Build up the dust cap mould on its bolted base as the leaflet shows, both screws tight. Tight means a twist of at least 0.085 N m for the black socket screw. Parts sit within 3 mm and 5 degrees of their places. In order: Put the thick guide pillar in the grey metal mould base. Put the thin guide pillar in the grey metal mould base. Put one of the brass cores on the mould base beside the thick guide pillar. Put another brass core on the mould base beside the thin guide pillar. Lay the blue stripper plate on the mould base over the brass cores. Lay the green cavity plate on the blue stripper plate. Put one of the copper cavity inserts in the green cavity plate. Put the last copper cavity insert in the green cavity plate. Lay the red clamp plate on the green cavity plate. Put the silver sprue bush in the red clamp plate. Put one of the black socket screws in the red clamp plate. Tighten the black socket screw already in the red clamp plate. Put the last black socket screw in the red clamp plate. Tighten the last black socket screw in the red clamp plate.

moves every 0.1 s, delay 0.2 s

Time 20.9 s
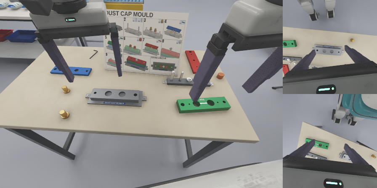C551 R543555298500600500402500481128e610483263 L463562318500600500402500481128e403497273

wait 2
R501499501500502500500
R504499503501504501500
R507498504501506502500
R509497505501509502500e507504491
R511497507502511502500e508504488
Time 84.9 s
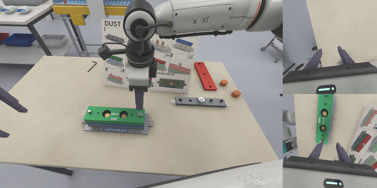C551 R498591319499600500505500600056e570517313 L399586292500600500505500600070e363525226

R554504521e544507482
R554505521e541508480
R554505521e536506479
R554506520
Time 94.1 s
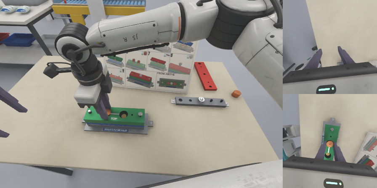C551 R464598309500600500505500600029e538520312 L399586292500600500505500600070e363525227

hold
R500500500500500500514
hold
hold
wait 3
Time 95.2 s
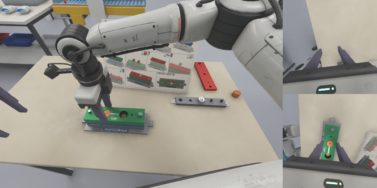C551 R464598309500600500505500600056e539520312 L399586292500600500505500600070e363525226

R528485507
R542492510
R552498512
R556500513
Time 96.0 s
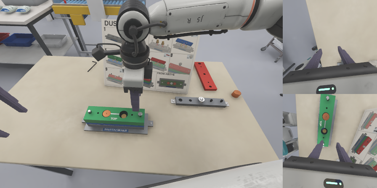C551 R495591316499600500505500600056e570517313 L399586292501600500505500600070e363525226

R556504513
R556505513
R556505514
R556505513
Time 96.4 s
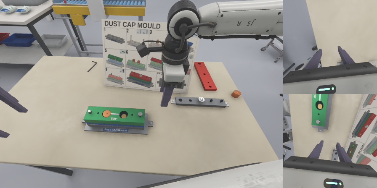C551 R523593323499600500505500600056e599520303 L399586292501600500505500600070e363525226

R556506513
R556506513e531506470
R555505513
R555505514
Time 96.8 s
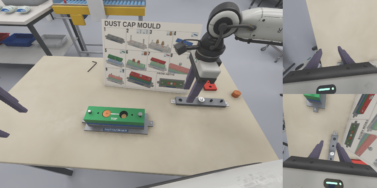C551 R549595330499600500505500600056e615525290 L399586292501600500505500600070e363525226

R556506514
R556505513
R555505513
R555505514
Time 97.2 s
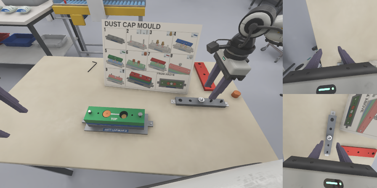C551 R574598336499600500505500600056e624529278 L399586292500600500505500600070e363525226

R555505513
R551505512
R544505511
R530509507
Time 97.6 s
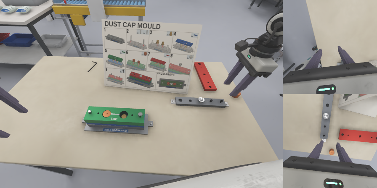C551 R598600342499600499505501600056e627531273 L399586292500600500505500600070e363525226

R516512504
R506508502
hold
hold
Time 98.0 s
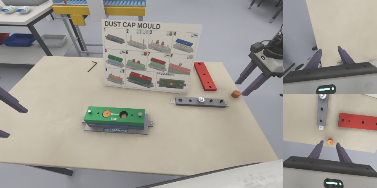C551 R610604345500600500505500600056e627532272 L399586292500600500505500600070e363525226

hold
hold
R500506500
R500513500
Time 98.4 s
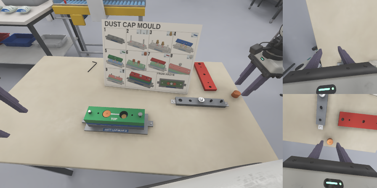C551 R610604345500600500505500600056e627532272 L399586292500600500505500600070e363525227

R500516500
R499514501
R499508500
R500502500
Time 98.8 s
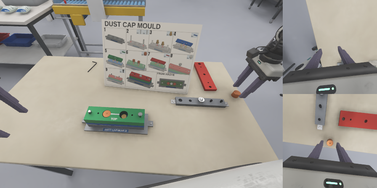C551 R610610345500600500505500600056e627533273 L399586292500600500505500600070e363525226

hold
R500500500500500500460
R500500500500500500460
R500500500500500500460
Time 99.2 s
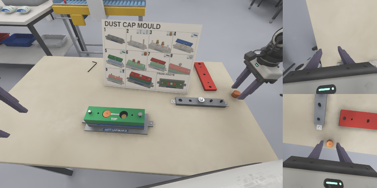C551 R610611345500600500505500600056e627533273 L399586292500600500505500600070e363525227

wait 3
R500500500500500500460
R500500500500500500469
hold
hold
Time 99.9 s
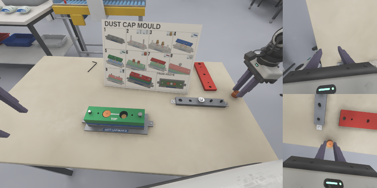C551 R610611345500600500505500600029e627533273 L399586292500600500505500600070e363525227

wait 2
R498490499e500495499 Le500501500
R494481498
R481477495
R467479491
R456481488
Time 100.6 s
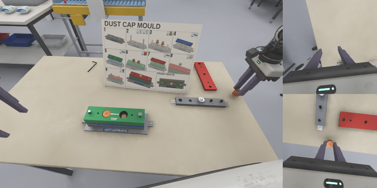C551 R607605344500600500505500600029e627531272 L399586292500600500505500600070e363525227

R448484486
R445488485
R444491485e490491517
R444492484e488488519
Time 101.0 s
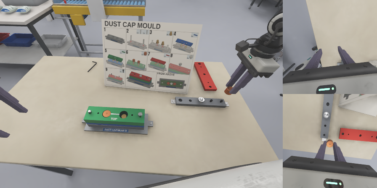C551 R587598339501600500505500600029e626530275 L399586292500600500505500600070e363525227

R444491484
R444492485
R443492485
R443492485
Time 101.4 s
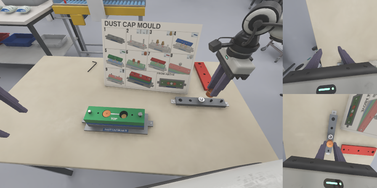C551 R562594331501600500505500600029e618525286 L399586292500600500505500600070e363525227

R444492484
R444491485e465486528
R444491485e461485527
R444492485e458487525
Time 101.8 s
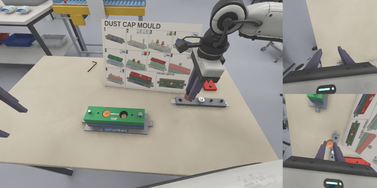C551 R537590324501600500505500600029e604520299 L399586292500600500505500600070e363525227

R444493485e454489523
R444493485e453489519
R444494484
R444497484
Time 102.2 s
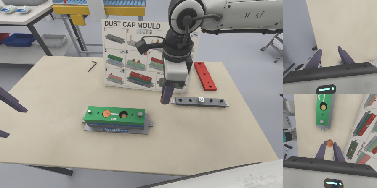C551 R511587317501600500505500600029e582514309 L399586292500600500505500600070e363525227

R446500485
R456504488
R467507492
R480512496
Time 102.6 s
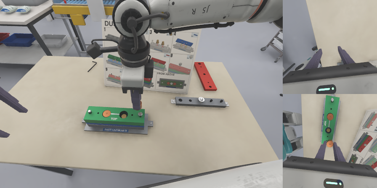C551 R487586309501600500505500600029e560513313 L399586292500600500505500600070e363525227

R492516498
R498511499
hold
hold
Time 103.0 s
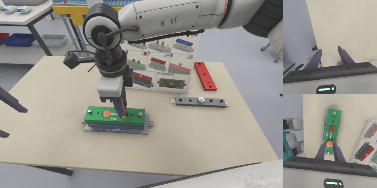C551 R480592307500600500505500600029e554516314 L399586292500600500505500600070e363525227

hold
R500500501
R500502501
R500503500
R500504500
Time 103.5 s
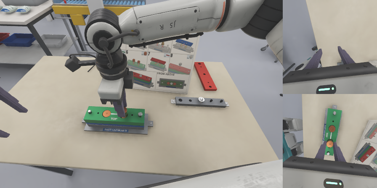C551 R480592308500600500505500600029e554516314 L399586292500600500505500600070e363525227

R500504500
R500504500
R500504500
R500505500
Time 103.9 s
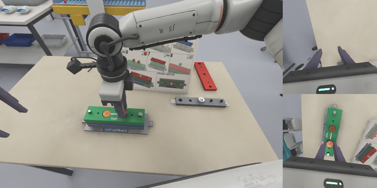C551 R480594308500600500505500600029e554517314 L399586292500600500505500600070e363525227

R500505500
R500504500
R500504500
R500505500
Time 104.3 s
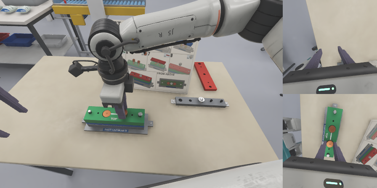C551 R480596308500600500505500600029e554518314 L399586292500600500505500600070e363525227

R500505500
R500504500
R500503500
hold
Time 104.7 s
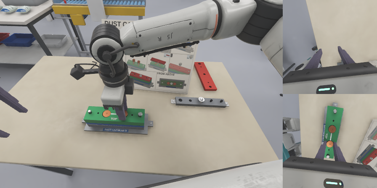C551 R480599308500600500505500600029e554519314 L399586292500600500505500600070e363525227

hold
hold
R500499500500500500514
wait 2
R500500500
hold
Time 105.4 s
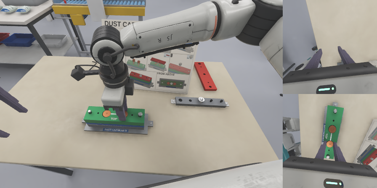C551 R480599308500600500505500600031e554519314 L399586292500600500505500600070e363525227

hold
R501495500500500500534
R503486501
R510481504500498500500
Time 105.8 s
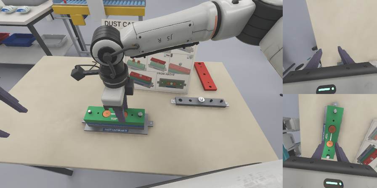C551 R480599308500600500505500600054e554519314 L399586292500600500505500600070e363525227

R521483507500494500500
R534489512500489500500e535495497
R546495516500484500500e546498494
R552500518500481500500
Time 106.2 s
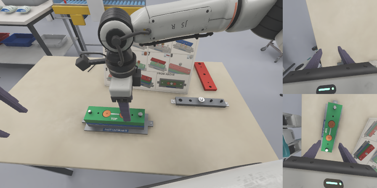C551 R487591310500600500498500600077e560516314 L399586292500600500505500600070e363525227

R554502519500480499500
R554503519500480499500
R554505519500480499500
R554506518500480499500
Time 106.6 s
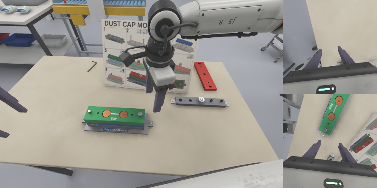C551 R513591320499600501466499594077e587519308 L399586292501600500505500600070e363525226

R554506519500480499500e539508477
R554507519500479499500e534506476
R554507519500479499500
R554507519500480499500
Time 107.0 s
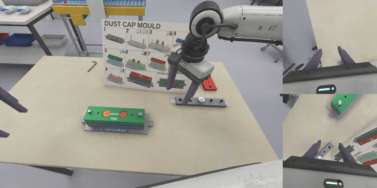C551 R534594328499600500442499581077e602523301 L399586292501600500505500600070e363525226

R554507519500480499500
R552507522500480499500
R549507527500480499500
R542507535500480499500
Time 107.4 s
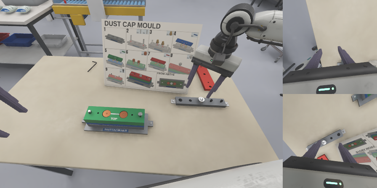C551 R561597338499600500417500556077e617528288 L399586292500600500505500600070e363525227

R533507544500479499500e490499512
R525507551501479500500e481498522
R518507555501480500500
R514507553501481499500
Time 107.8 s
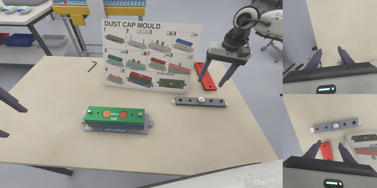C551 R577601357499600499404499528077e614529292 L399586292500600500505500600070e363525226

R511506549502482499500
R508507537502487499500
R504511522501493499500
R501510512
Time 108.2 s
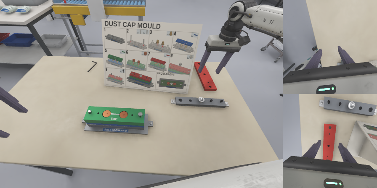C551 R582604377499600499400499503077e599531304 L399586292500600500505500600070e363525226

hold
hold
hold
R499500501501500500500
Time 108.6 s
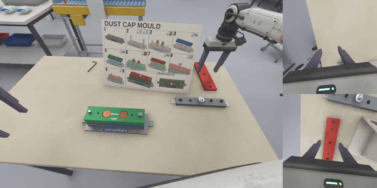C551 R583607380500600499400500500077e595533306 L399586292500600500505500600070e363525227

hold
R500500500
R500505500
R500513500
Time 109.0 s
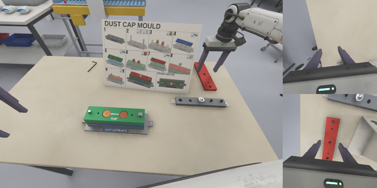C551 R583607380500600500400500500077e596533306 L399586292500600500505500600070e363525227

R500519501
R499519501
R499514501
R500506501
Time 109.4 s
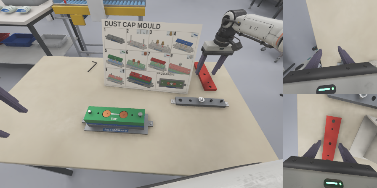C551 R582614380500600500400500500077e595536306 L399586292500600500505500600070e363525226

hold
hold
R500500500500499500460
R500500500500499500460
R500500500500500500460
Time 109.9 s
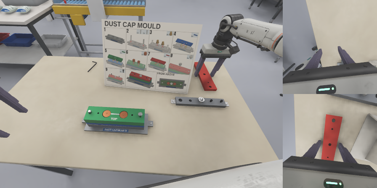C551 R582615380500600500400500500077e594537307 L399586292500600500505500600070e363525227

hold
R500500500500500500460
R500500500500500500490
R500500500500500500490
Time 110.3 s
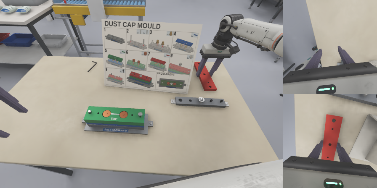C551 R583615380500600500400500500057e594537307 L399586292500600500505500600070e363525227

R500500500500500500490
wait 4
R499490498
R498480493500501500500
R495475481500506500500
R492475468500511500500
R490480464500513500500
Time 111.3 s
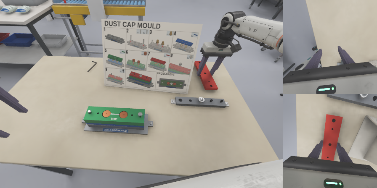C551 R582610378500600500400500502058e600533303 L399586292500600500505500600070e363525226

R490485464499513501500
R490489462499512501500e522493479
R489490459499513501500e521494478
R486490452499516501500e522496474
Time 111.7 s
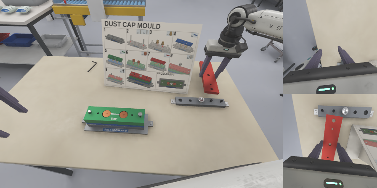C551 R578603362501600501402500521058e612529293 L399586292500600500505500600070e363525226

R481489447499518501500 Le500497499
R472488449499519500500
R462488456499519500500
R452489468499519501500
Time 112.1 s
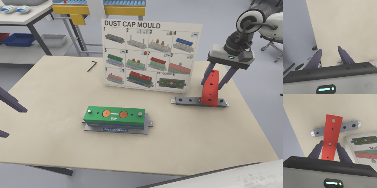C551 R571599340500600501411500545058e621528283 L399586292500600500505500600070e363525226

R445488478499518501500
R442488484499518500500
R441489486499519500500
R441490487500519501500e461488532
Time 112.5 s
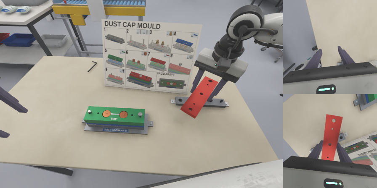C551 R549594327501600500428500569058e613525292 L399586292500600500505500600070e363525226

R440491487500518501500e459485529
R440493486500518501500e454486527
R440496486500519501500e451489524
R440497487500519501500
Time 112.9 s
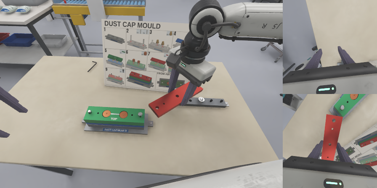C551 R523591320501600500451501587058e593519306 L399586292500600500505500600070e363525226

R441497487501519501500
R441498487501518501500
R441499487500518501500
R445499487500517501500
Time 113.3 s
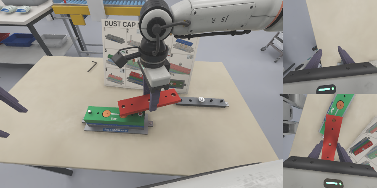C551 R501590315501600500475500597058e575516312 L399586292500600500505500600070e363525226

R452499489500515501500
R467504493500510501500
R482509497e484502499
R493506499501501501500e494499499
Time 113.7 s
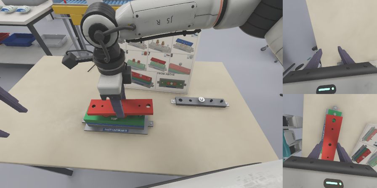C551 R475590308501600499503501600058e548516313 L400586292500600500505500600070e363525226

hold
hold
hold
R500499501
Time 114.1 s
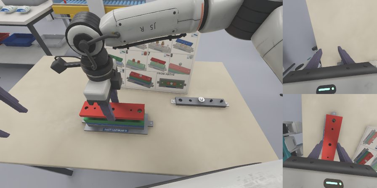C551 R472593308500600500505500600058e546516313 L399586292500600500505500600070e363525226

R501500501
R502502500
R501503500
R500503500
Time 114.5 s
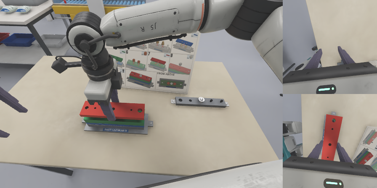C551 R472594308500600500505500600058e546516313 L399586292500600500505500600070e363525226

R500502500
R500502500
R500503500
R500503499
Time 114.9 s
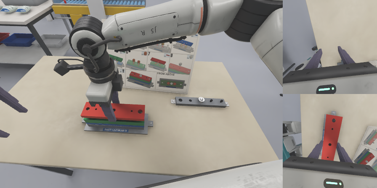C551 R472596308500600500505500600058e546517313 L399586292500600500505500600070e363525226

R500503499
R500503500
R500503500
R500503500
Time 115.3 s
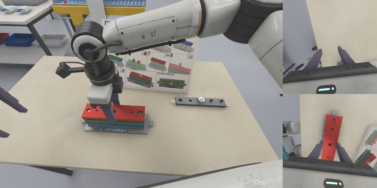C551 R472598308500600500505500600058e546518313 L399586292500600500505500600070e363525226

hold
hold
R500499500
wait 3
R500500500500500500512
hold
hold
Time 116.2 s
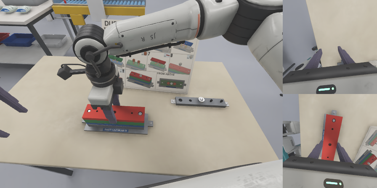C551 R472598308500600500505500600058e546519314 L399586292500600500505500600070e363525226

hold
hold
R501493500
R503484500500500500480
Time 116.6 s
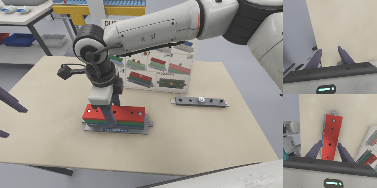C551 R472598308500600500505500600070e546519314 L399586292500600500505500600070e363525226

R512482503
R523485506
R536491509
R547497512
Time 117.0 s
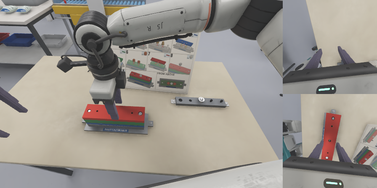C551 R478592310500600500505500600050e552515313 L399586292500600500505500600070e363525226

R553499515
R555500515
R555502514
R554504514e549504484
